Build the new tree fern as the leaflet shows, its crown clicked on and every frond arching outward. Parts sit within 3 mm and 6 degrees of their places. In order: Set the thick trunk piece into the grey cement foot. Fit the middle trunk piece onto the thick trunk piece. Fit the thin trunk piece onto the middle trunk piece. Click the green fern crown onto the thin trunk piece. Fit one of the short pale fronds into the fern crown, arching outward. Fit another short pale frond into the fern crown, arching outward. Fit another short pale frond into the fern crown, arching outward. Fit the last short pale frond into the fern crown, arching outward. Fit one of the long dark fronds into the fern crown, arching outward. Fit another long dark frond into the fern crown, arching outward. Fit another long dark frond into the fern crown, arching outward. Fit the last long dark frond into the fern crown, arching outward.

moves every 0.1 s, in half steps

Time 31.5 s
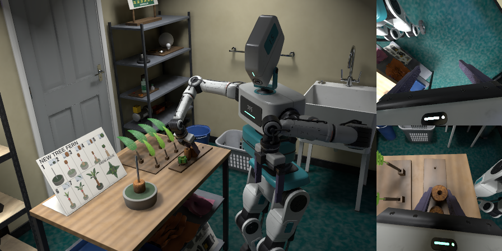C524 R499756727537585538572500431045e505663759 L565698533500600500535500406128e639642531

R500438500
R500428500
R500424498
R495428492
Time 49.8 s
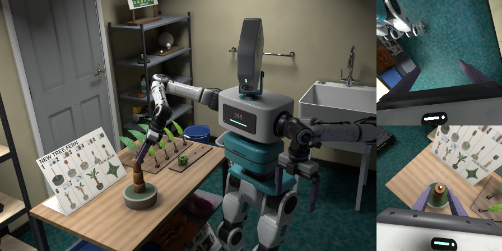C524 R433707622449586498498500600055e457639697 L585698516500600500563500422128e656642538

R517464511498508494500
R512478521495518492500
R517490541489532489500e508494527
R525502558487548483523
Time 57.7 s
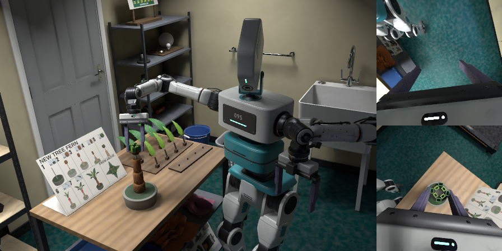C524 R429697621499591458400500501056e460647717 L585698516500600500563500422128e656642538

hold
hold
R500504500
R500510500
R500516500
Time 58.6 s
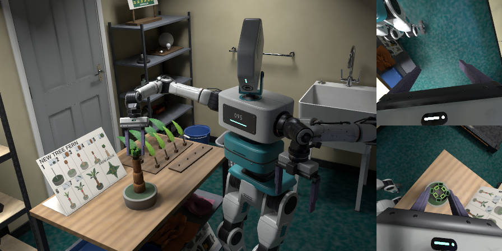C524 R429702621500591458400500501056e460649718 L585698516500600500563500422128e656642538

R500514498
R500514500
R500514500
R500518500
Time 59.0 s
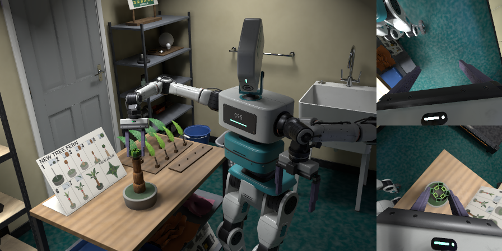C524 R429704621499590457400499501056e460650718 L585698516500600500563500422128e656642538

R500520500
hold
hold
R500512498e500496498
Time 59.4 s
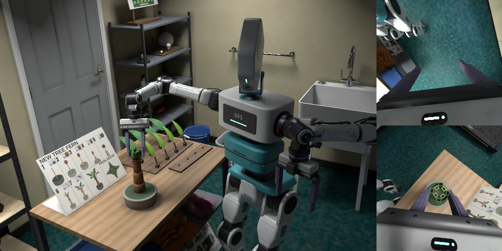C524 R429704621500590457400500501056e460650718 L585698516500600500563500422128e656642538

R500506498e500492496
R500500498
R500496498
R500494498
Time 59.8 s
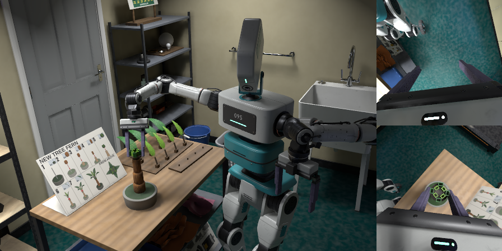C524 R429704621500591458400500501056e460649718 L585698516500600500563500422128e656642538

hold
hold
R500498498
R500500498500500500515
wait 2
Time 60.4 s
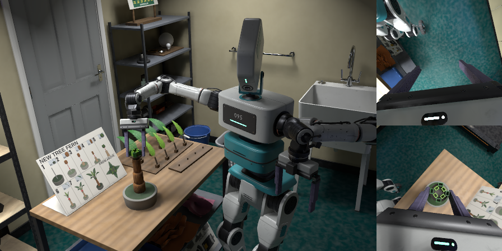C524 R429703621500591458400500501071e460649718 L585698516500600500563500422128e656642538

hold
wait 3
R500502500
R500502502
hold
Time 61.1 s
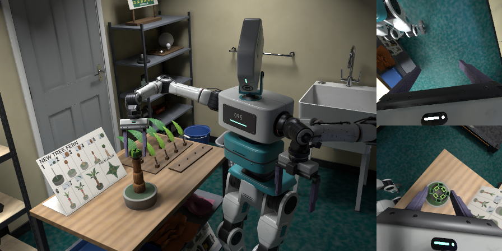C524 R429704621500591458400500501071e460649718 L585698516500600500563500422128e656642538

hold
hold
R501464518
R501428534
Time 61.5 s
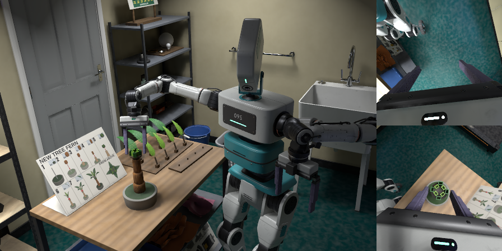C524 R429698624500591458400500501071e461648719 L585698516500600500563500422128e656642538

R502428532
R502450526
R504474524502494500500
R507494536506486500491
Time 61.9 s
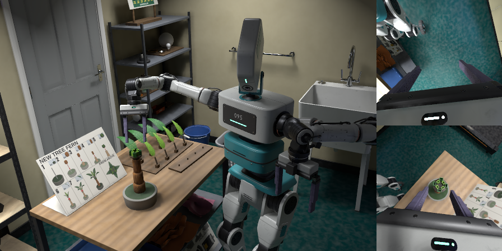C524 R430689630501591459400500497071e463647722 L585698516500600500563500422128e656642538

R514516571512470501500
R522534607516454503500
R526546624518448505500
R526552628518448505500
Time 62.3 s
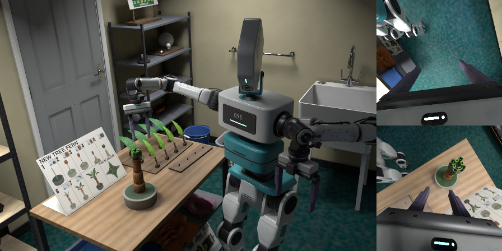C524 R435697654509595471407498464062e467653731 L585698516500600500563500422128e656642538

R524556629519448507500
R522560627519448509500
R522564625517448509500
R521566621517450511500
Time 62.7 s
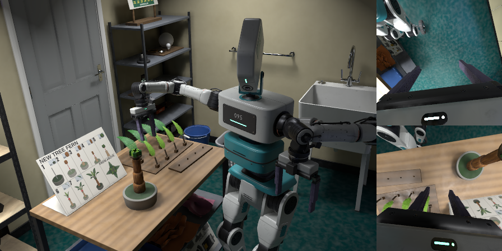C524 R439710681511599487428499431062e477662744 L585698516500600500563500422128e656642538

R519570613515452511500e562548547
R516568601513458511500e563548541
R509550564507474508500e544534525
R504528526504488502500e519510511
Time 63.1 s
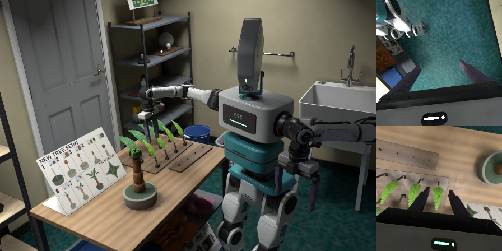C524 R442723699506600495447499415062e490671753 L585697516500600500563500422128e656642538

hold
R498502500
R500500500500500500500
hold
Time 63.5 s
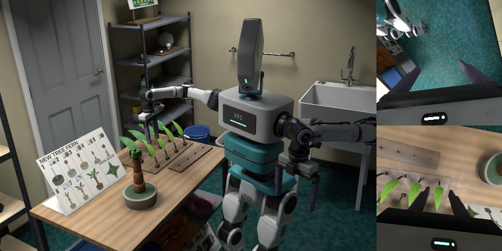C524 R442723700506600496448500414062e490671753 L585698516500600500563500422128e656643538

R498506500
R488540505
R481576510
R483582511
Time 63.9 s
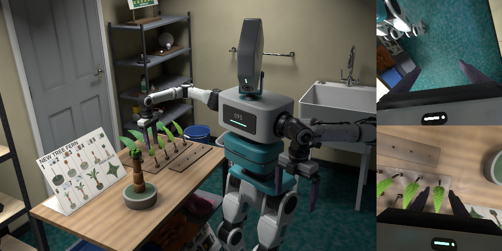C524 R439735701507600496448501414062e490671753 L585698516500600500563500422128e656643538

R488572507
R494552502
R498532500500500502475
R500516500
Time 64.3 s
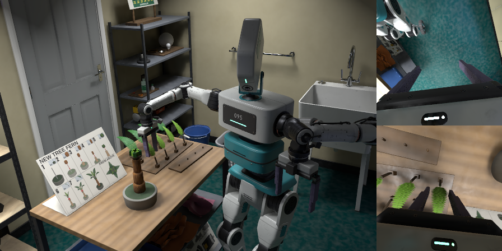C524 R438745702506600497448500414062e490670753 L585698516500600500563500422128e656642538

R500506500
hold
hold
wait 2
R500480500e504508502
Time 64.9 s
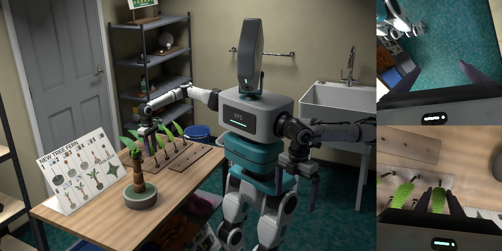C524 R438745702506600496448500414048e490670753 L585698516500600500563500422128e656642538

R498458500e504510502
R498446494
R499448484
R497460466
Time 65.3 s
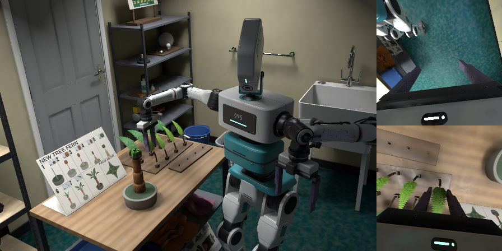C524 R438735700506600496448500414048e490670753 L585698516500600500563500422128e656642538

R494476454
R496488468
hold
R500500500
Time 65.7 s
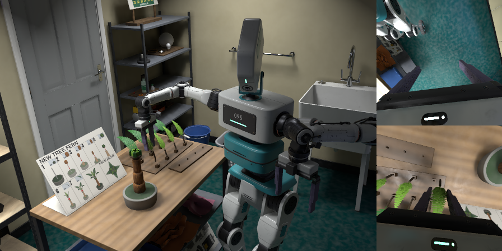C524 R437731694506600497448501414048e485668750 L585698516500600500563500422128e656642538

hold
R500498498
R497482488500494500500
R496460474500488500500
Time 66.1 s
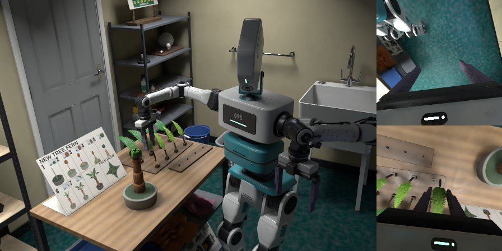C524 R437730693506600496450500413048e484667749 L585698516500600500563500422128e656642538

R490436449500476500500
R484418425500464502500
R483410413502458502500
R483412411502456502500
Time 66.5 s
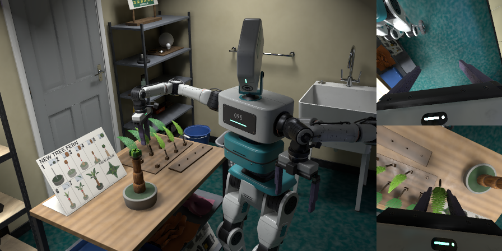C524 R434713678506600499472500404048e473659739 L585698516500600500563500422128e656642538

R481414409500456502500e448434424
R481416407500456502500
R481418403500454502500
R481422403498454502500
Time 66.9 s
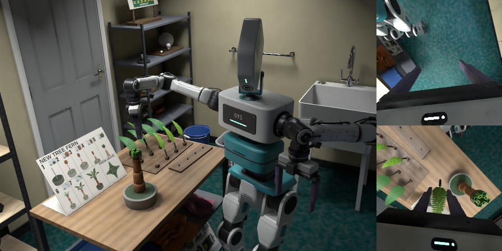C524 R430694657505600501507501400048e462644720 L585698516500600500563500422128e656642537

R480422401498454502500
R480424401500452502500
R480428397500450504500
R478434397498450504500e505456381
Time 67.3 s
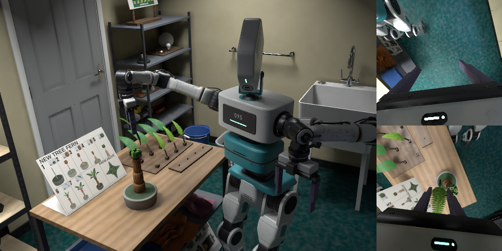C524 R426677635504600502543501410048e459634695 L585698516500600500563500422128e656642538

R479450403498454504500e513464385
R481466413498460504500
R485490441498472504500
R490510471498486502500
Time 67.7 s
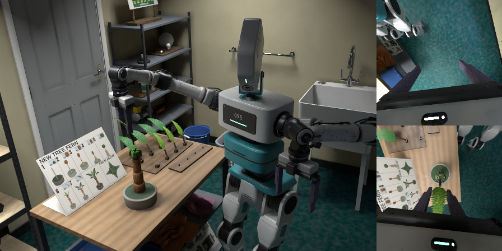C524 R423669616502600503568501426048e462629672 L585698516500600500563500422128e656642538

R493524490498494502500
R498530498
R500520500
R500506500
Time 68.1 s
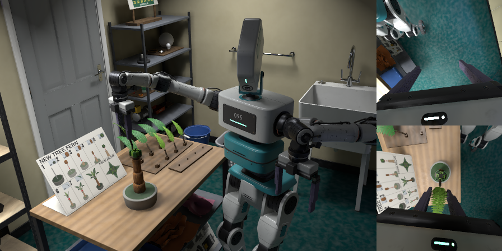C524 R422674615501600502570501428048e461631673 L585698516500600500563500422128e656642538

hold
hold
R498504500
R498508502
R500512502
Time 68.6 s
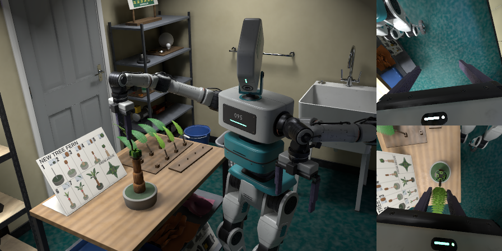C524 R422675615501600502570501428048e460632674 L585698516500600500563500422128e656642538

R500516500
R500520500
R500524500
R500524500
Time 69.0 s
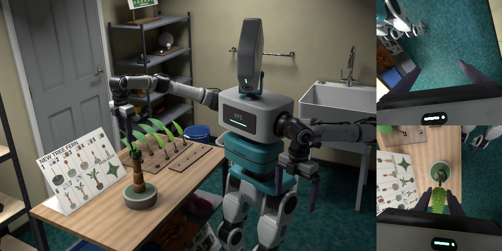C524 R422679615501600502570501428048e459634675 L585698516500600500563500422128e656642537

R500518500
R500510500
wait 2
R500500500500500500513
hold
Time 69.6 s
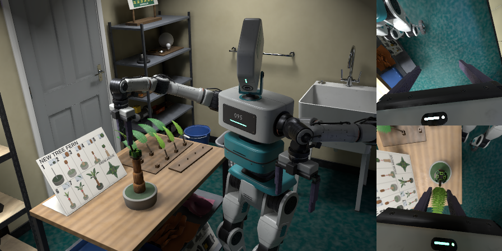C524 R422682615501600502570501428048e459635676 L585698516500600500563500422128e656642537

hold
hold
hold
hold
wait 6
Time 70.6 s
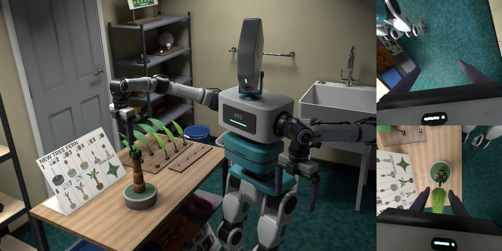C524 R422682615501600502570501428061e459635676 L585698516500600500563500422128e656642538

R500470500
R500442500
R500430498e522464470
R500436498
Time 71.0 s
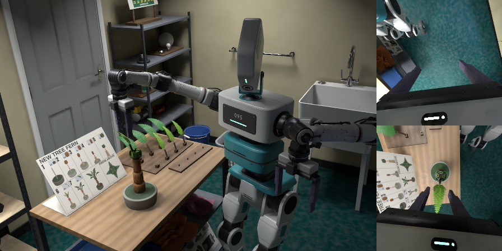C524 R422670615501600502570501428061e461630672 L585698516500600500563500422128e656642537

R500462500
R500490500
hold
R500500500
B500500499
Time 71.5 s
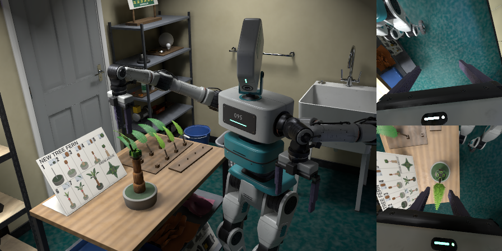C524 R422667615501600502570501428061e463628670 L585698516500600500563500422128e656642537

B500500489
B500500472
R498502504 B500500456
L496500502 B500500450
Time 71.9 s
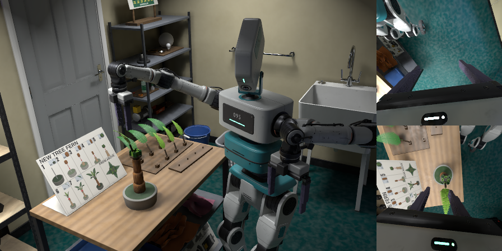C524 R420667627501600502564501423061e465628679 L575698516500600500557500418128e647643532

R498500502 B500500455
B500500469
L502500498 B500500487
R502500496 L504500498
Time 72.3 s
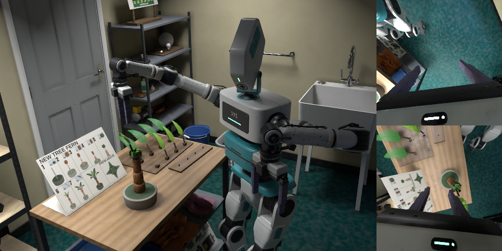C524 R418667643501600501556500417061e469628690 L561698517500600500548500412128e635643525

hold
hold
hold
hold
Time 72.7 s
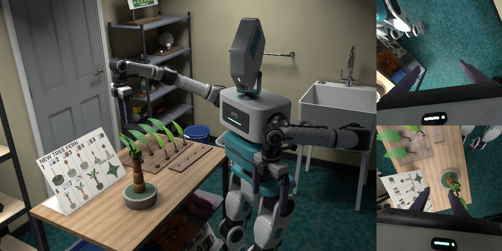C524 R419667642501600502556501417061e468628689 L562698517500600500549500413128e636643526

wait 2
R500498502
R502496506500502500500
R507500515500508500500
R516508531500514500500
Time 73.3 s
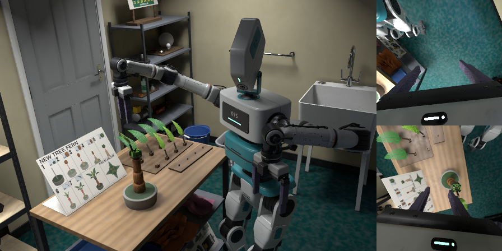C524 R419667644501600502554501416061e468628691 L562698517500600500549500413128e636643526

R529526562500524498500e503502594
R541546589500536498500e512510625
R548558601500542496500e518526633
R548562601500542496500e523538623
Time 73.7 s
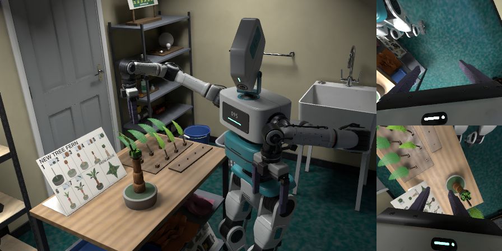C524 R427676661502600502532501405061e470631716 L562698517500600500549500413128e636643526

R546566599500542496500e531546614
R546568599500542496500e538552605
R548568599500540496500
R548568597500540496500
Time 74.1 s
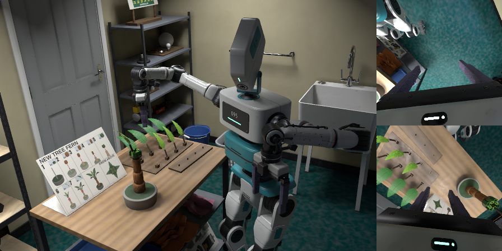C524 R437690683503600500501500400061e479642741 L562698517500600500549500413128e636643526

R545570595500540496500
R543572593500540496500
R543574591500538496500
R545574591502538496500
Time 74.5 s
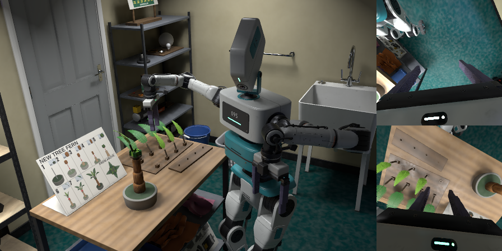C524 R447706704505600497471499404061e493659758 L562698517500600500549500413128e636643526

R543576587502536496500
R536574577500532498500
R524554550500522498500
R512530523
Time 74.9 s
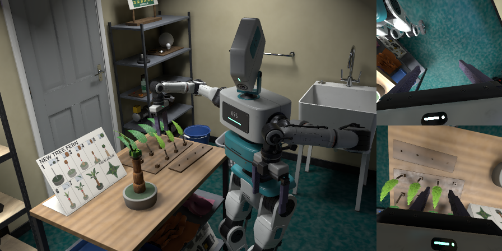C524 R455722720506600496449499414061e509672766 L562698517500600500549500413128e636643526

R502512506502502500500
hold
hold
R488540507e502510500
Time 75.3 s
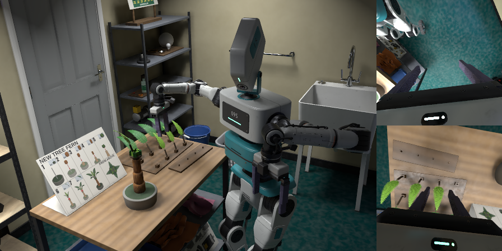C524 R455723721506600496448500415061e510672766 L562698517500600500549500413128e636643526

R479580512
R479586512498500500500
R488574507
R494554502
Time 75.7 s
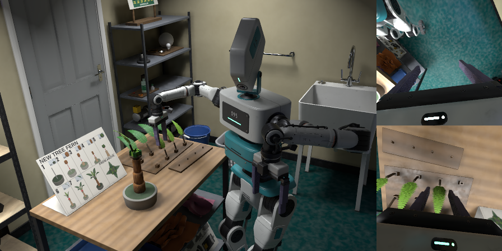C524 R451740723507600496448500414061e510672766 L562698517500600500549500413128e636643526

R498534502500500502477
R498516500
hold
R500500500
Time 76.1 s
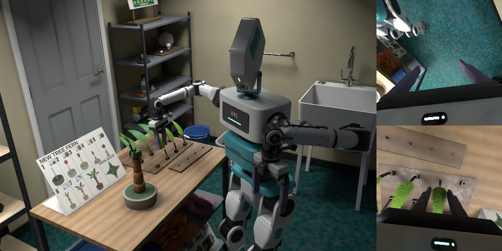C524 R451745723506600496448500414048e510672766 L562698517500600500549500413128e636643526

hold
hold
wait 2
R500480500
R500458500
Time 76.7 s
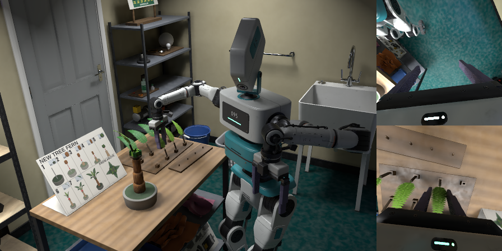C524 R451743723506600496448500414048e510672766 L562698517500600500549500413128e636643526

R498446494
R495446484
R491460467
R490476455
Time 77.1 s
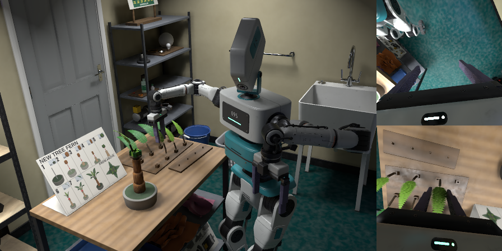C524 R450732719506600496448499414048e507670766 L562698517500600500549500413128e636643526

R494488468
hold
hold
hold
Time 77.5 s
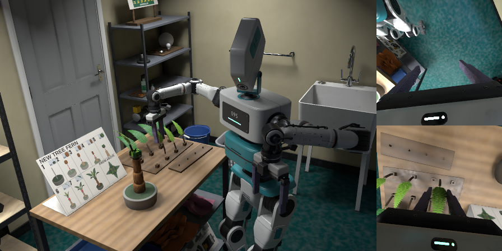C524 R449731715506600496448500414048e504668764 L562698517500600500549500413128e636643526

R497486488500490500500
R496468472500478500500
R494446444500454500500
R490432419500432502500
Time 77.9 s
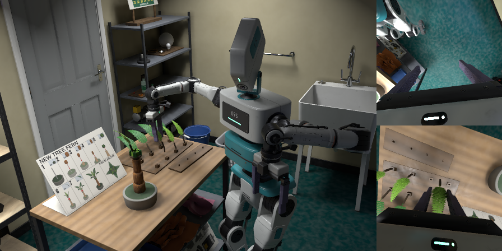C524 R448724709506600497466499406048e499664762 L562698517500600500549500413128e636643526

R489428407502422502500
R486432403500420500500e429432439
R486434403498420500500
R487434405498420502500
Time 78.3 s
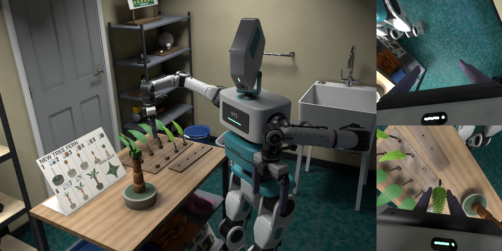C524 R446709687506600501526500403048e483650748 L562698517500600500549500413128e636643526

R489440405500420502500
R486440403498420502500e456446419
R484440403498420500500e463448417
R484442403498420500500e469456414
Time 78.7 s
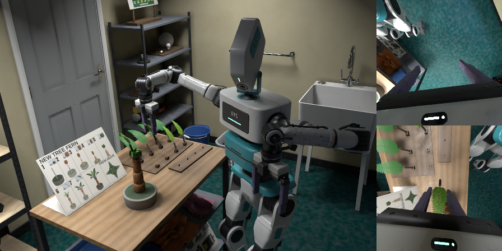C524 R443695666504600504577500436048e473638730 L562698517500600500549500413128e636643526

R486444403498420502500e473464412
R486444403496420502500e479468409
R486446403496420500500e485472407
R486450403498420500500e490476402
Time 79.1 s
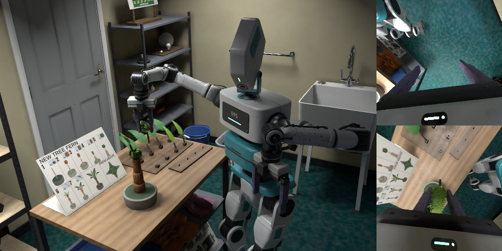C524 R440682644501600504600499493048e468631709 L562698517500600500549500413128e636643526

R486452401498420502500e496480398
R486454403498420502500e504486397
R487464409498424502500e510490401
R488474419498432502500
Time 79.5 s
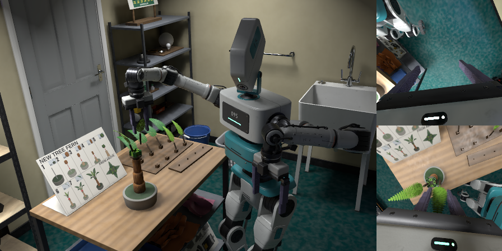C524 R438673623499600503586499551048e469627685 L562698517500600500549500413128e636643525

R492488444498454502500
R494504472498476500500
R495514490498490500500
R498518498
